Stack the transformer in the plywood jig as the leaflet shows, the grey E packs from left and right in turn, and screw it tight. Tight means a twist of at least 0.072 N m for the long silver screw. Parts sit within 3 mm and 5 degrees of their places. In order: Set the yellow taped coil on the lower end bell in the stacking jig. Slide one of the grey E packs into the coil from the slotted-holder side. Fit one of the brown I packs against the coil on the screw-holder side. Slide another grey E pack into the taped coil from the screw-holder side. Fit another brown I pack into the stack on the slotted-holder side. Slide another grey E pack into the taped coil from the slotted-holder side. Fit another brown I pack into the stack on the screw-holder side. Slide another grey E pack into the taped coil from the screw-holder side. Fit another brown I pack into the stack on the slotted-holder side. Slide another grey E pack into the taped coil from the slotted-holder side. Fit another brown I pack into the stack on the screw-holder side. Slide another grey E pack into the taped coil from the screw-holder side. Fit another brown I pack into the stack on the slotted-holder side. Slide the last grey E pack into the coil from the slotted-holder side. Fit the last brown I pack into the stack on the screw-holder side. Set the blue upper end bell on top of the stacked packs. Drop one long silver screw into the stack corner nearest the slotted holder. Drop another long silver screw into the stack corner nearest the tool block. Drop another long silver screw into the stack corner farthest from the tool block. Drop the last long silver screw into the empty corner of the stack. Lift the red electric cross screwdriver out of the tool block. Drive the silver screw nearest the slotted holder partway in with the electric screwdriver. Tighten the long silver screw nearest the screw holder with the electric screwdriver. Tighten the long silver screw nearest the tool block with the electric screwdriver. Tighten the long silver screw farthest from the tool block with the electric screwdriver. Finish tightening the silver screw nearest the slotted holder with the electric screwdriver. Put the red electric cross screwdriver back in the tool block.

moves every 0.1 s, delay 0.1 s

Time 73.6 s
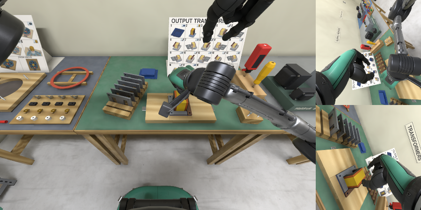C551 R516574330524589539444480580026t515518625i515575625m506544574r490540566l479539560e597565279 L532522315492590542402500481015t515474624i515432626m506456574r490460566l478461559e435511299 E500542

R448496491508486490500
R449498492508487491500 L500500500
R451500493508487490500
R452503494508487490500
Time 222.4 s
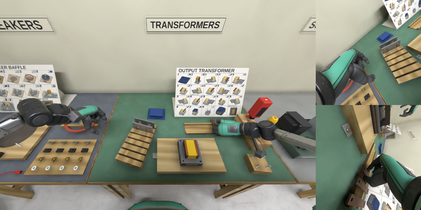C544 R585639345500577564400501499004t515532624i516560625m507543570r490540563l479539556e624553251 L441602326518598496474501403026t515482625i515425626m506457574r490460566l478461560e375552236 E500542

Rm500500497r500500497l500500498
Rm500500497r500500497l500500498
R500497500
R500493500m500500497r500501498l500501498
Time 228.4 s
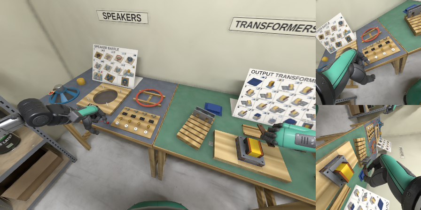C544 R608600311517576563403501525005t515533624i516560625m507545563r490542556l478542551e612565196 L441602326518598496474501403026t515482625i515425626m506457574r490460566l478461560e376551236 E500542

B494508510
hold
hold
hold
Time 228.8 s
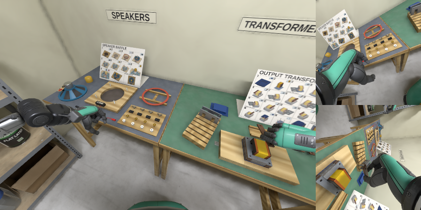C544 R608600311517576563403501525005t515532624i516560625m507545563r490542556l478542551e612565196 L441602326518598496474501403026t515482625i515425626m506457574r490460566l478461560e375551236 E500542

hold
hold
hold
hold
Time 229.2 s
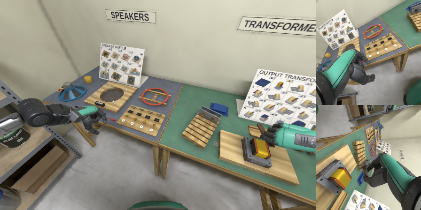C544 R608600311517576563403501525005t515533624i516560625m507545563r490542556l478542551e612565196 L441602326518598496474501403026t515482625i515425626m506457574r490460566l478461560e375551236 E500542

hold
hold
R505502497501501500500e493509497
R511505493503503500500e484517494
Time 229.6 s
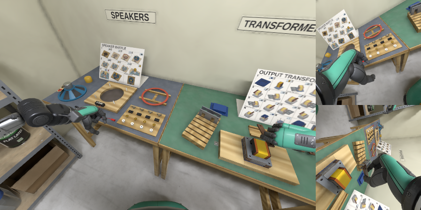C544 R608600311517576563403501526005t515533624i516560625m507545563r490542556l478542551e610566195 L441602326518598496474501403026t515482625i515425626m506457574r490460566l478461560e375551236 E500542

R519509484505506500500e476518485
R524514476506508500500
R525521468505509500500
R521525466502507501500e463518483
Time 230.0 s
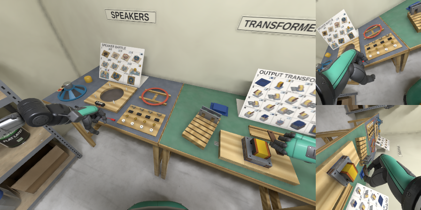C544 R618606301524571566407498536005t515532624i516560625m507545563r490542556l478542551e598573187 L441602326518598496474501403026t515482625i515425626m506457574r490460566l478461560e375551236 E500542

R511530473498504501500e472516491
R502532483495501500500
R498526492494499500500
R497517498494499500500
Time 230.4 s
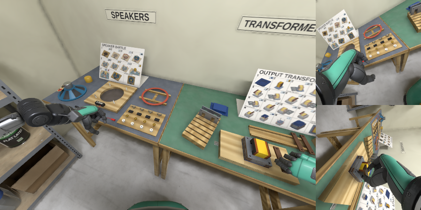C544 R621619293525574562408499539005t515532624i516560625m507545563r490542556l478542551e591577185 L441602326518598496474501403026t515482625i515425626m506457574r490460566l478461560e375551236 E500542

R498508501
hold
hold
hold
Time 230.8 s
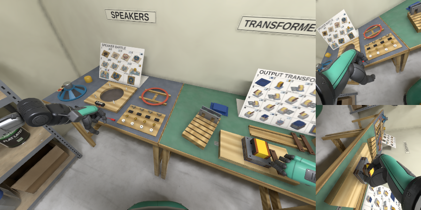C544 R620621293525576560408501538005t515532624i516560625m507545563r490542556l478542551e592577185 L441602326518598496474501403026t515482625i515425626m506457574r490460566l478461560e375551236 E500542

hold
hold
hold
R500501500
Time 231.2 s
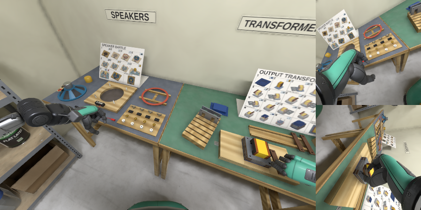C544 R620621293525576560408501538005t515532624i516560625m507545563r490542556l478542551e592577185 L441602326518598496474501403026t515482625i515425626m506457574r490460566l478461560e375551236 E500542

R499502500501499501500
R499505500501499502500
R499509499501500502500
R499511500501500502500t500518494i503481493r500501499
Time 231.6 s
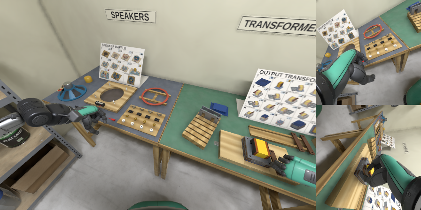C544 R620623293523576561407498538005t515532624i516560625m507545563r490542556l478542551e591578186 L441602326518598496474501403026t515482625i515425626m506457574r490460566l478461560e375551236 E500542

R500511500
R500510500
R500508499
R500505500
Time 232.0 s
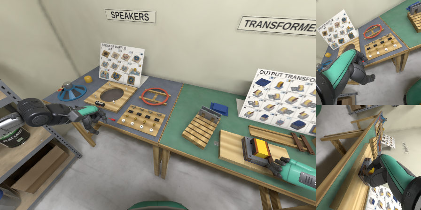C544 R620628293523576561407497538005t514532624i516560625m507545563r490543556l478542551e590579187 L441602326518598496474501403026t515482625i515425626m506457574r490460566l478461560e375551236 E500542

R500502500t503519494
R500500500500499500500
hold
hold
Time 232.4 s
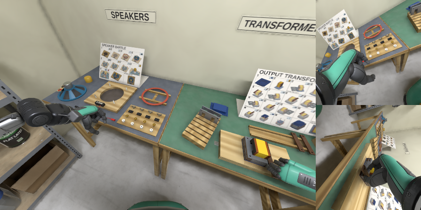C544 R620629293522576561407497537005t514532624i516560625m507545563r490543556l478542551e591580187 L441602326518598496474501403026t515482625i515425626m506457574r490460566l478461560e375551236 E500542

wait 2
R500500500t502514495i502486495
Rt501505499i501495499
Rt500499500i500501500
Rt500499500i500501500
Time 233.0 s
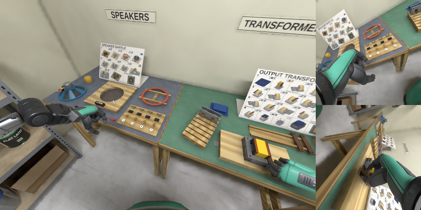C544 R620629293522576561407497537007t514531624i516561626m507545563r490543556l478542551e591580187 L441602326518598496474501403026t515482625i515425626m506457574r490460566l478461560e375551236 E500542

Rt500498500i500502500
Rt500498500i500502500
Rt500496500i500504500m500500502r500499501l500499501
Rm500497504r500499502l501498503
